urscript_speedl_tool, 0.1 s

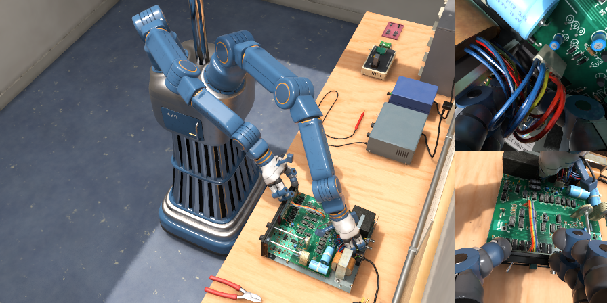R 126 1327 945, 61 68 -42, -42 -18 -89, 40, tips 0 -32 116, 15 30 117, -15 31 117. L 311 1399 779, 40 84 -36, -16 46 87, 4, tips 0 14 114, 17 -13 116, -15 -13 116. Camera 1447, -4 77 64, 100 5 0

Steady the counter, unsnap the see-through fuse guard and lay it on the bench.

speedl(in_tool([0.000, 0.000, 0.000, 0.00, 0.00, 0.00]), a=5) # right
rq_move(167) # right
set_thumb([0.000, 0.000, 0.000]) # right
set_index([0.000, 0.000, 0.000]) # right
set_middle([0.000, 0.000, 0.000]) # right
speedl(in_tool([-0.003, -0.014, -0.003, 0.00, 0.00, 0.00]), a=5) # left
rq_move(255) # left
set_thumb([0.000, 0.000, 0.000]) # left
set_index([0.000, 0.000, 0.000]) # left
set_middle([0.000, 0.000, 0.000]) # left
